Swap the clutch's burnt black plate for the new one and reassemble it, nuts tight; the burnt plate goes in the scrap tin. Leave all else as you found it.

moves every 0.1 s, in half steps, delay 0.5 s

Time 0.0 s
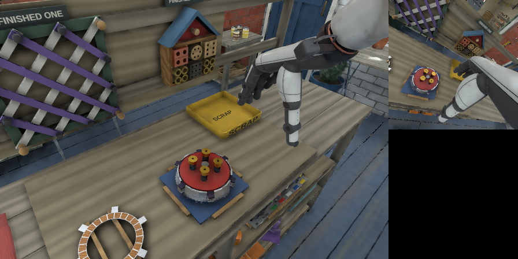C539 R542576359500600500457500590136t521485675i530648677m506649678r482650673l460647646e617534247

hold
R502500501 B503498506
B512494521
R502500501 B523490539
B531487552
B533486556
B531486554
B525489543
B515494526
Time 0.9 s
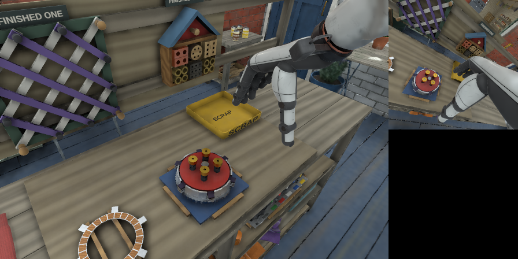C539 R536576359500600501451499587136t521484675i530648677m506649678r482650673l460647646e617534252

hold
hold
hold
hold
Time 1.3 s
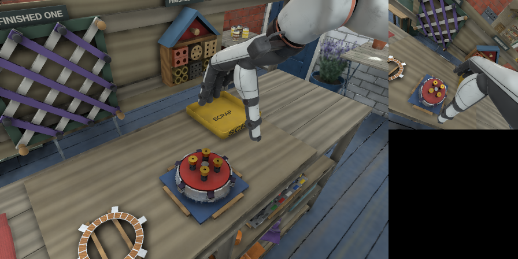C539 R518576361500600500438500579136t521484675i530648677m506649678r482650673l460647646e614534267

hold
hold
hold
hold
